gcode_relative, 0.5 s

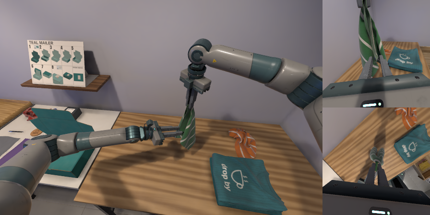R 646 -58 1271, 9 0 -100, -71 -70 -6, 10. L 613 -19 1104, 44 -85 -29, -89 -46 1, 27. Base. Head 8 40. Camera 142 13 1666, 76 11 -65, 14 -99 0

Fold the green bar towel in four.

T1 G91 G1 X0.0 Y0.0 Z0.0 A0.0 B0.0 C0.0 S5.4
T2 G91 G1 X3.7 Y-7.2 Z-2.1
